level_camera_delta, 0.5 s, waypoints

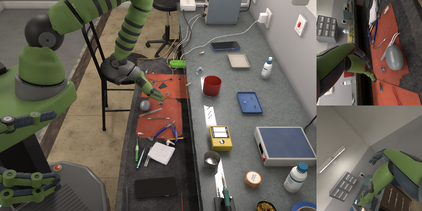R -166 333 273, 93 25 27, 28 -3 -96, 118, tips 15 -28 141, 23 110 144, 6 110 144. L 10 838 978, 63 71 32, -45 0 89, 17, tips 16 -17 147, 16 -63 144, 6 -35 80. Camera 895, 0 68 73, 100 0 0

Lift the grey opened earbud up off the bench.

R500500500500500500500 L499500500500500500498t499499500i500500500m500501500
